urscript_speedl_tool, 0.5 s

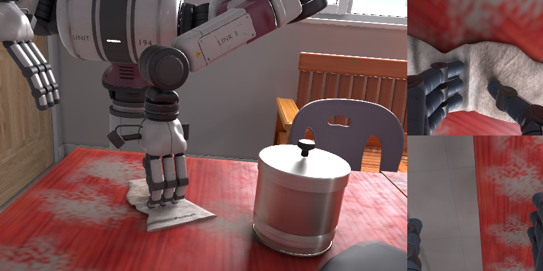R -323 143 595, 0 100 0, 100 0 -6, 126, tips 0 -75 145, 23 74 147, 0 74 147, -23 74 147. L -62 315 612, 0 100 0, -49 0 87, 28, tips 0 24 145, 23 -21 147, 0 -22 146, -23 -22 147. Camera 1076, 2 31 95, 100 -7 0

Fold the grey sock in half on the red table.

speedl(in_tool([0.000, 0.000, 0.000, 0.00, 0.00, 0.00]), a=5) # right
rq_move(0) # right
set_thumb([0.000, 0.000, 0.000]) # right
set_index([0.000, 0.000, 0.000]) # right
set_middle([0.000, 0.000, 0.000]) # right
set_ring([0.000, 0.000, 0.000]) # right
speedl(in_tool([0.000, 0.013, 0.000, 0.00, 0.00, 0.00]), a=5) # left
rq_move(230) # left
set_thumb([0.000, -0.016, 0.000]) # left
set_index([0.000, 0.014, 0.000]) # left
set_middle([0.000, 0.014, 0.000]) # left
set_ring([0.000, 0.016, 0.000]) # left
